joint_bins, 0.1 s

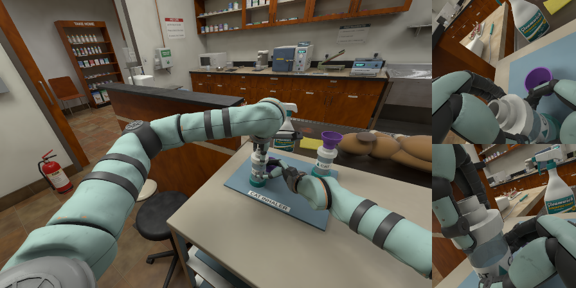R joints 84 14 -75 59 -102 8 -110, 590 218 61, -16 91 -38, 98 20 7, 40, tips 13 11 105, 18 64 105, 4 63 105. L joints 90 59 -66 97 98 -115 125, 586 221 116, 0 0 -100, -85 -53 0, 49, tips 13 -10 105, 17 -71 105, 3 -71 105. Torso joints 245. Base. Camera 136 53 449, 69 52 -51, 57 -82 -7

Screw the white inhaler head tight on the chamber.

128 128 128 128 128 128 128 80 128 128 128 128 128 128 128 128 128 115 134 143 130 124 156 70 107 128 128 128 128 128 128 128 128 127 128 128 128 128
